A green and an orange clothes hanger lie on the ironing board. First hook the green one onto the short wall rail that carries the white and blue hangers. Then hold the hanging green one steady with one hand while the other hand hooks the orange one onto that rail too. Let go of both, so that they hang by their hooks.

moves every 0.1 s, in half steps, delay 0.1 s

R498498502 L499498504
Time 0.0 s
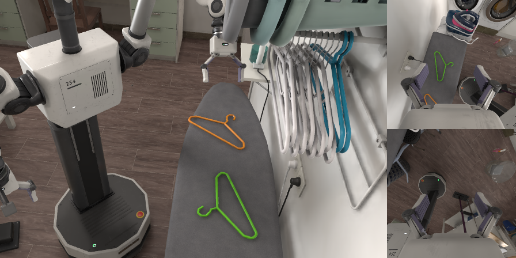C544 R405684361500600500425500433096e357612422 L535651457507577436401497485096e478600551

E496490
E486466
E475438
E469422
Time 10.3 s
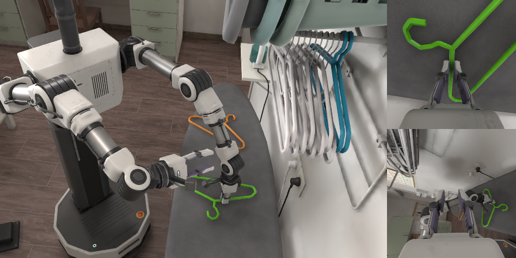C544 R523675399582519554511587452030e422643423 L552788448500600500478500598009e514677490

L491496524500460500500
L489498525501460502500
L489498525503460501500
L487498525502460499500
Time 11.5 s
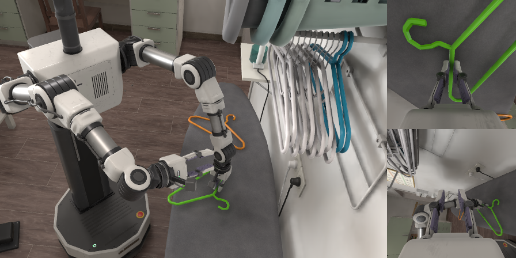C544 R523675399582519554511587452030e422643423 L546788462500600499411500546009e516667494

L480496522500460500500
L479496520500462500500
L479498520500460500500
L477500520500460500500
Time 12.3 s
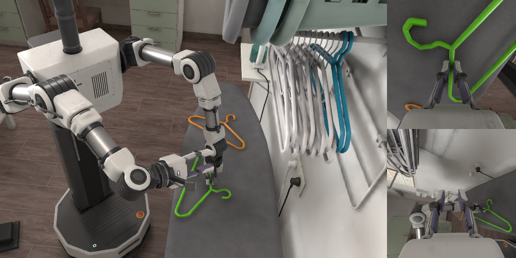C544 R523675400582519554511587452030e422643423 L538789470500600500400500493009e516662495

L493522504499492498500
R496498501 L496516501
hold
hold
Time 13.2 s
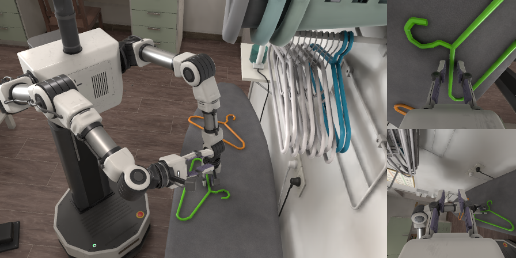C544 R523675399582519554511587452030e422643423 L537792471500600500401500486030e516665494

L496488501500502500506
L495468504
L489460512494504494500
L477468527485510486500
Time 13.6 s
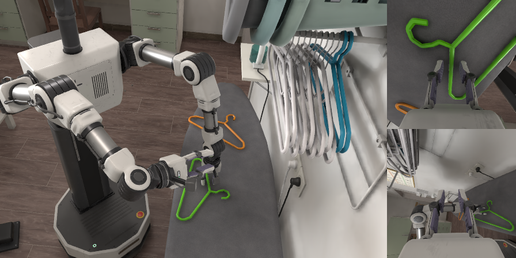C544 R523675399582519554511587452030e422643423 L537790471500600500401500486036e515662495

L475482532480514484500
L477490520480512490500
L480494509482510498500
L484496508483508499500
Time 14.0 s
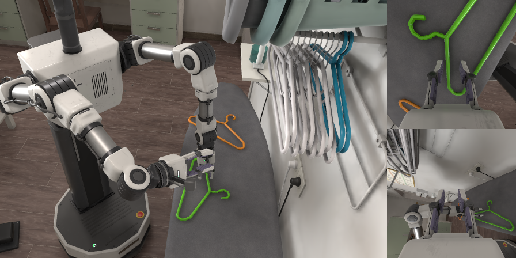C544 R522674400582519554511587452030e422643423 L533785475508599487400508494036e515655499

L484494510481508500500
L479490507473510503500
L473486501468514505500
L467482496464516506500
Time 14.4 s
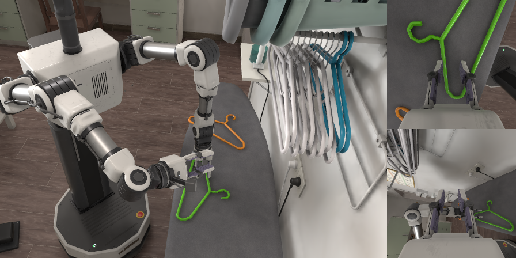C544 R523675399582519554511587452030e422643423 L530784476507596472400507499036e519654504

L466480494463516508500
L464476493463516508500
L462474494463516510500
L458470495463516510500
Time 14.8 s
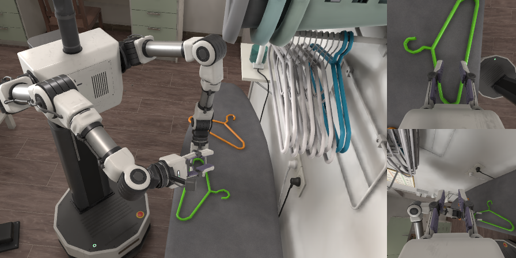C544 R523675400582519554511587452030e422643423 L524780474498586449400503509036e526655513

L457468498465514510500
L460472499471512508500
L470480499480510505500
L483488499
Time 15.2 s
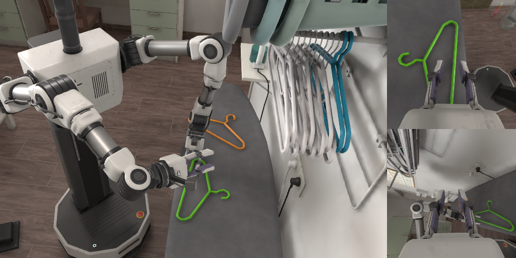C544 R523675400582519554511587452030e422643423 L516774473488571431402500518036e532658521

L494494500496502501500
hold
L498500501
L496500501500500500492
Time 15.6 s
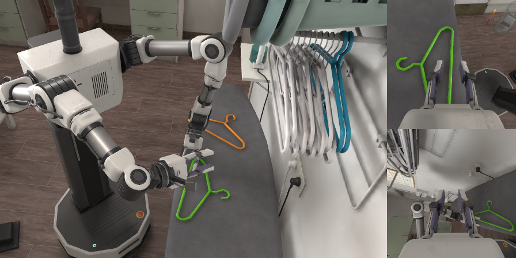C544 R523675399582519554511587452030e422643423 L514773473485568428402500520036e533658522

L497512497
L497528492
L496544489500502500500
L494552487
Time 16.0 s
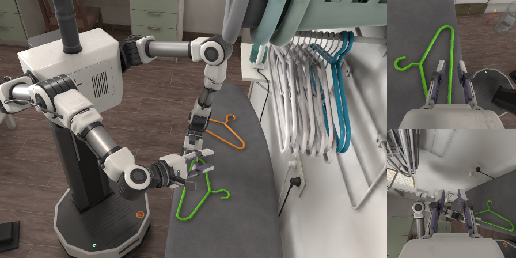C544 R523674400582519554511587452030e422643423 L514776473485568428402500520028e532661520

L492548490
L494536494499502498500
L495526497
L496524501
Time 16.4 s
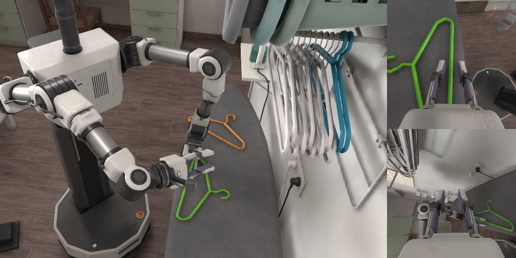C544 R523675399582519554511587452030e422643423 L514786470484568428402500522028e531671512

L496526501
L498524501
L496516501
hold
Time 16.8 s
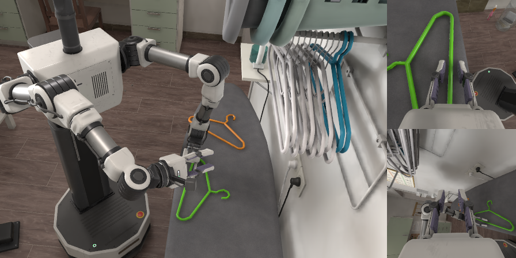C544 R523675400582519554511587452030e422643423 L513791470484568428402500522028e531676510

hold
L496504501
L498508501
hold
hold
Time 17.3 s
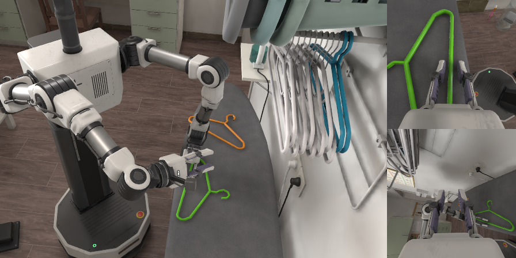C544 R522674400582519554511587452030e422643423 L513792470484567428402500522028e531677510

hold
L498502501502500499490
L498498501502500499490
L496498501502500499475
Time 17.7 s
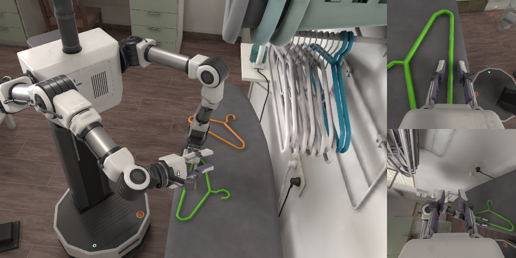C544 R522675399582519554511587452030e422644423 L513792470484567428402500522025e531677510

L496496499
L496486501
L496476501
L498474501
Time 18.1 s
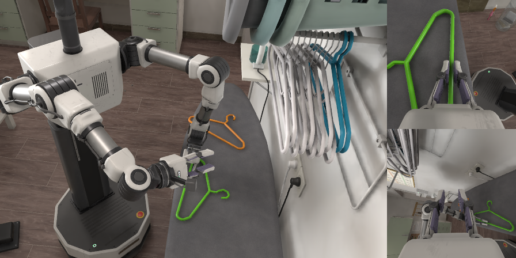C544 R523675399582519554511587452030e422643423 L513791470484568428402500522009e531676510

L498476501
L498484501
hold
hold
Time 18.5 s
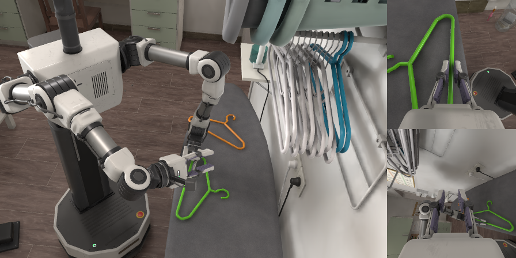C544 R523675400582519554511587452030e422643423 L513787470484568428402500522011e531672512

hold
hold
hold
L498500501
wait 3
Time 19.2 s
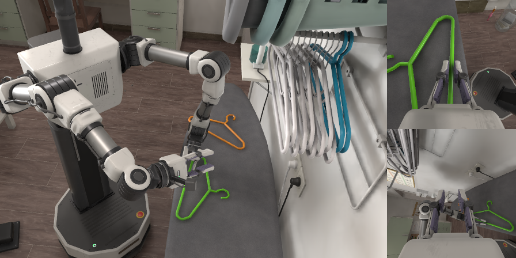C544 R523675400582519554511587452030e422643423 L513787470484568428402500522010e531672512

hold
R494494502 L496494499
R494480502e503494495 L496480499e498484494
R494462502e504476494 L498462501e499466496
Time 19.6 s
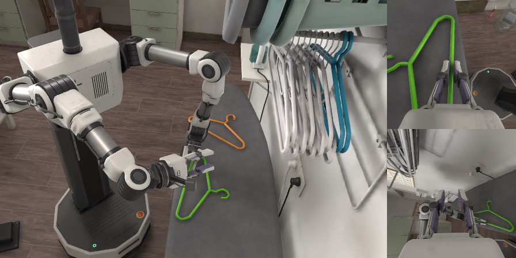C544 R523674400582519554511587452030e422643423 L513787470484568428402500522009e531672512

R494448502e504464494 L498448501e499454498
R494444502e504464494 L496446501e497450499
R496448501e504468494 L496448501e497452499
R496458501e504470494 L498458501e499462496
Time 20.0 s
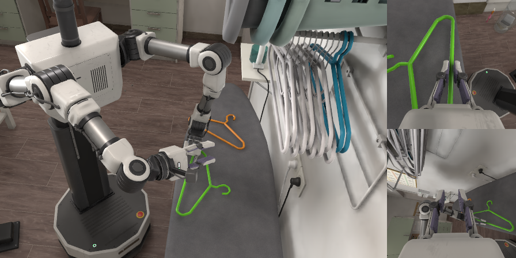C544 R522665400582519554511587452030e421634423 L513778470484568428402500522009e531662512

R496476501e506478494 L498474501e499476492
hold
hold
hold
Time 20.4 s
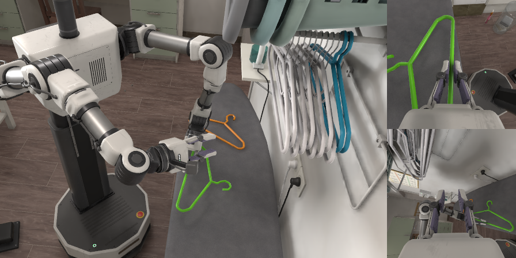C544 R523659400582519554511587452030e422628423 L513772470484568429402500522009e531657511

hold
hold
L503472495499498496500
L508448485496496493500
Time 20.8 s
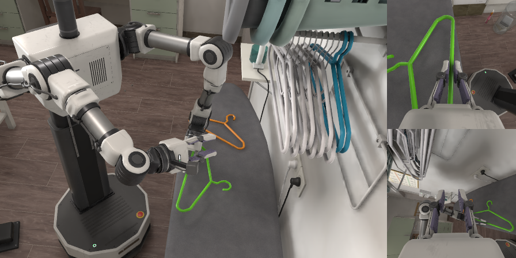C544 R523660400582519554511587452030e422628423 L513772470484568428402500522009e531657511

L516422467490496484500
L521412451483496476500
L520410440482496470500
L517416439480496467500
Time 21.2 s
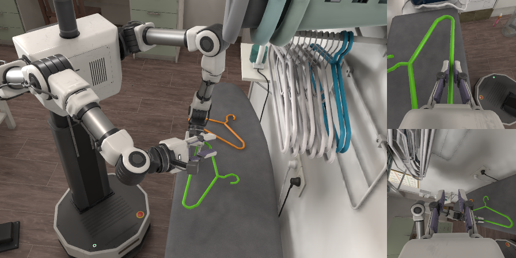C544 R523660400582519554511587452030e422628423 L518756463494564423403514518009e528645511

L514422442481496464500
L512428449483498461500
L512432454483498461500
L511432456483498461500
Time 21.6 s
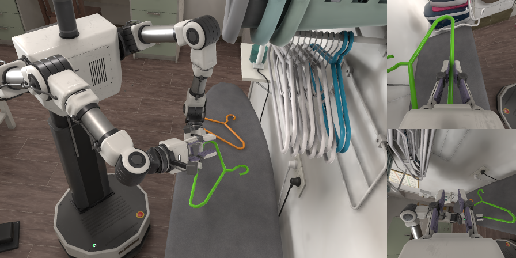C544 R523660399582519554511587452030e422628423 L521741451511553416409540513009e517634504

L509434459483496463500
L510432461485496463500
L513432464485494463500
L514428466485494461500
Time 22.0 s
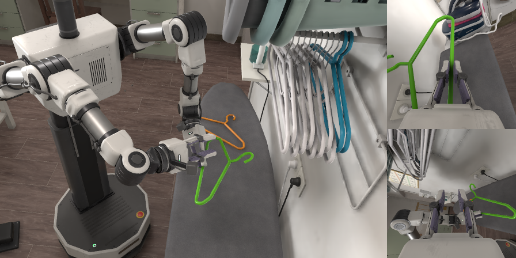C544 R522660399582519554511587452030e422628423 L524728442525539412423563506009e505628496

L514426468483494461500
L516422467483492463500
L517420469482490466500
L518414471482490464500
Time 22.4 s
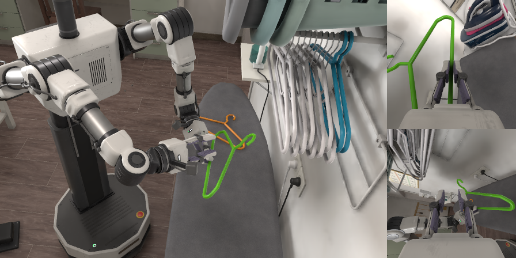C544 R522660399582519554511587452030e422628423 L528712435538521410442581495009e495624492

L519412475480488465500
L521404476478488467500
L522402478479486469500
L525396479477486470500
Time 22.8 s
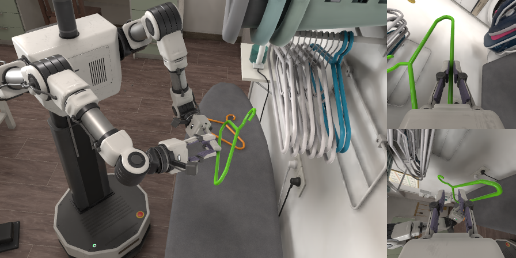C544 R522660399582519554511587452030e422628423 L532694430547499412463591479009e486620490

L525390481475484470500
L526386485474484473500
L530386488473484477500
L533386491472484480500
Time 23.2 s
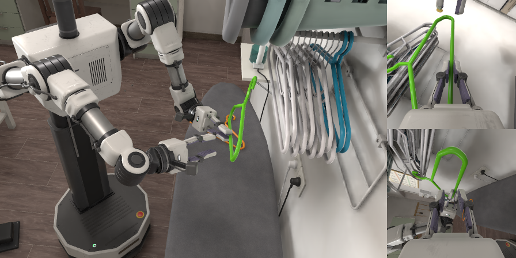C544 R522660399582519554511587452030e422628423 L538672425554474420485591461009e480616491

L538388494473486484500
L542390494476488485500
L547402490482490489500
L552412486487492494500
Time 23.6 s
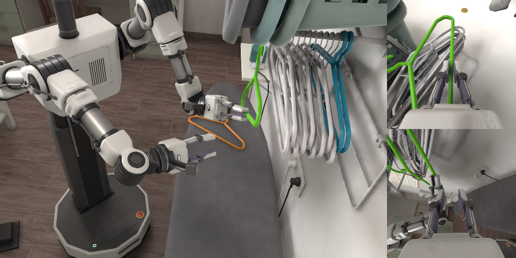C544 R522660399582519554511587452030e422628423 L546649423557455431499583445009e480612494

L549434483
L539456483
L520480489
L506494498
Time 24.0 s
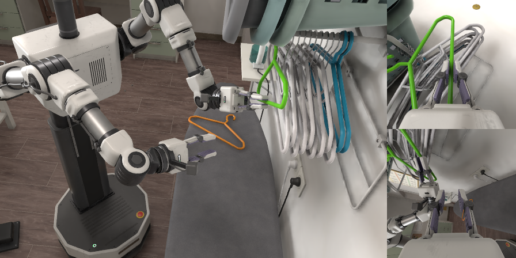C544 R523660399582519554511587452030e422628423 L556637419558451435502581441009e484610498

hold
hold
hold
L498484501
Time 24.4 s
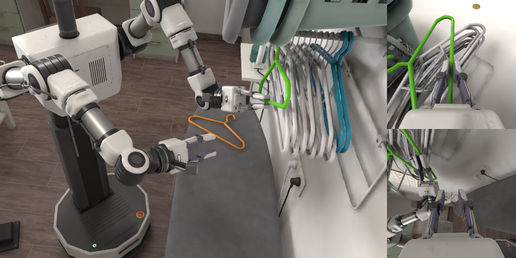C544 R522660399582519554511587452030e422628423 L556637419558451434502581442009e485610499

L500472500
L498464501500498500500
L498464501
L497464499
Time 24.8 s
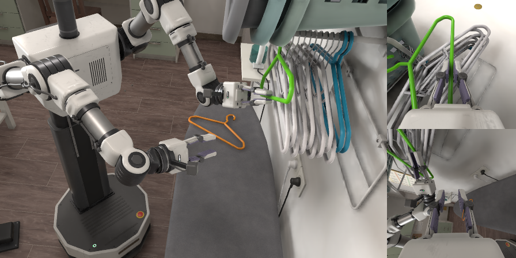C544 R523660399582519554511587452030e422628423 L557632419558451435502581442009e484608500

L497470497
L497476491
L497482486499500498500
L496490482
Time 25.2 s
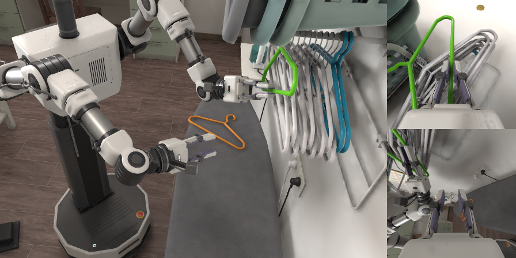C544 R522660399582519554511587452030e422628423 L556626417558451435502581442009e482606501

L495496480
L495498479
L495498479
L494502481503500501500
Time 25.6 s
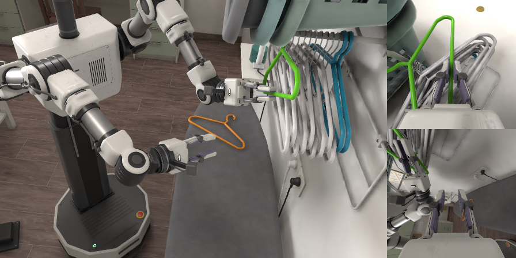C544 R522660399582519554511587452030e422628423 L556626412558451435503581441009e481608499

L495504485506500500500
L499510496514500497500
L501516510520500497500
L503516522523500499500
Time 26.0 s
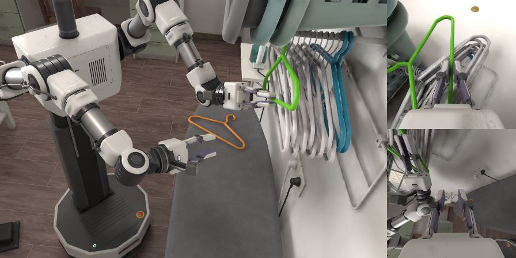C544 R522660399582519554511587452030e422628423 L556628410558455432504585447009e481609498

L506512530525500500500
L508508535529500499500
L510508541533500497500
L507510544533500497500
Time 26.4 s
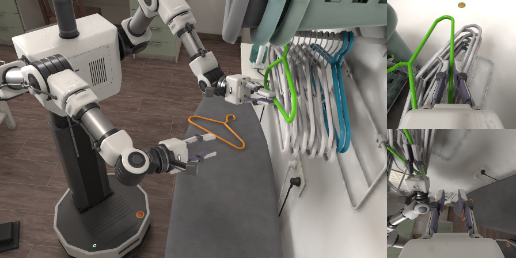C544 R522660399582519554511587452030e422628423 L558631415557468425505593464009e482604504

L503510546531500498500
L500508544529500499500
L499506540527502499500
L499504534523502499500
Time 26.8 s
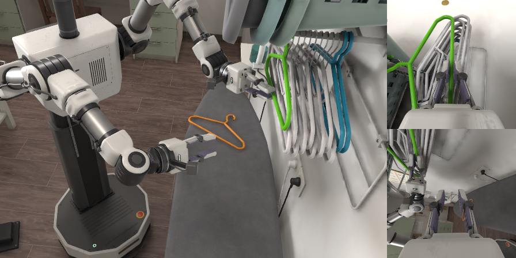C544 R522660399582519554511587452030e422628423 L559633424557485419506599485009e483597516

L499502528519500500500
L498502524516500499500
R496498501 L497502522516500499500
L498498524515500499500
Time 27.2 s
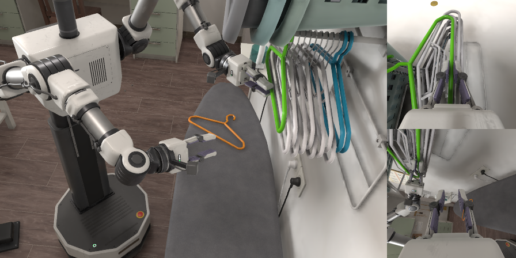C544 R523660399582519554511587452030e422628423 L559634430556495417507600499009e484593524

L498498526515500499500
L498498526516502499500
L498498526516502499500
L500496525515500499500
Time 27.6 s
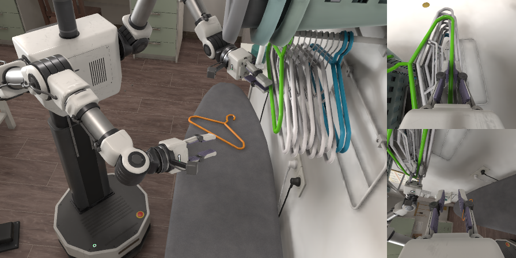C544 R522660399582519554511587452030e422628423 L559634435556504417508599510009e484591530

L498498524515500499500
L497498522515500499500
L496500518512500498500
L498500511
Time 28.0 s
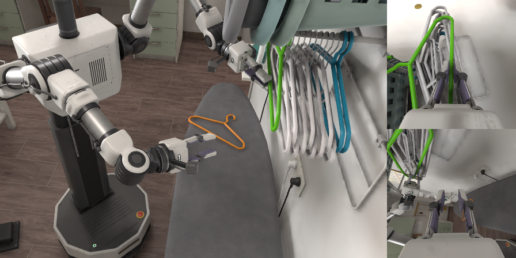C544 R522659400582519554511587452030e422628423 L559634439555512418508598520009e484589537

L497502505
hold
hold
hold
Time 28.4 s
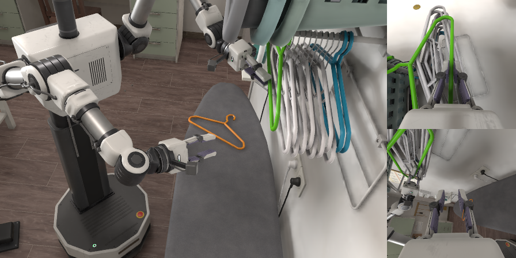C544 R522660399582519554511587452030e422628423 L559634440556513418509597521009e484588538

R506492504506504498496
R515486506515508495500
R526480508525514494500
R533476510532516494500
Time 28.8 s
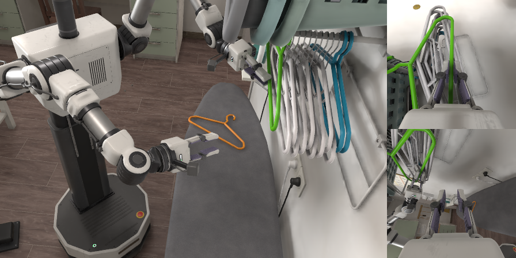C544 R525658400584514552511590458026e422628424 L559634440556513418509597521009e484588538

R538470512533518493500
R538472512535516490500
R535472511535516490500
R535474511535516490500
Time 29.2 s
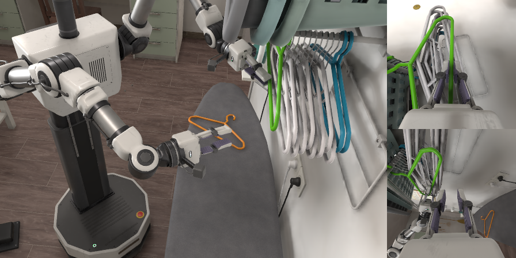C544 R533653402590498543512597479026e426629427 L559634440556513418509597522009e484588538

R534472507535516490500
R534474506535516492500
R534476501535516492500
R540478501535514492500
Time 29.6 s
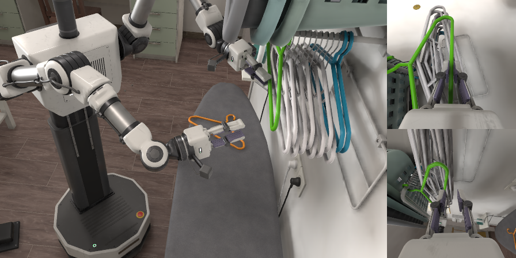C544 R541648403594484531516599502026e430631432 L559634440556513418509597522009e484588538

R547478503530512494500
R553480505520508495500
R547484507509504497500
R536490507504502499500
